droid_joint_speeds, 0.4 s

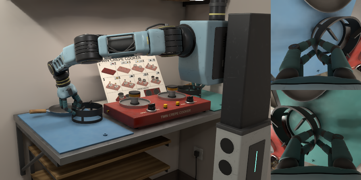R joints 56 63 -62 65 -85 82 -93, 504 -439 64, 1 29 -96, -2 -96 -29, 0, tips 18 -5 131, 19 8 130, -19 7 130, -19 -6 131. L joints 81 63 -100 70 -70 71 -89, 512 397 64, 0 -29 -96, 0 -96 29, 0, tips 18 5 130, 19 -7 130, -19 -7 129, -19 6 130. Torso joints 709. Base. Camera -664 938 464, 77 -59 -23, -60 -80 1

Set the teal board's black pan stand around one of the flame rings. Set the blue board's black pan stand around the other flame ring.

[0.24, 0.19, 0.11, 0.44, 0.04, 0.34, 0.35, 1.00, 0.000, 0.005, -0.008, 0.000, -0.008, -0.015, 0.000, -0.006, -0.013, 0.000, 0.008, -0.018, 0.32, 0.16, 0.13, 0.44, -0.09, 0.34, 0.38, 1.00, 0.000, 0.000, 0.000, 0.000, 0.000, 0.000, 0.000, 0.000, 0.000, 0.000, 0.000, 0.000, 0.000, 0.000, 0.000, 0.000]
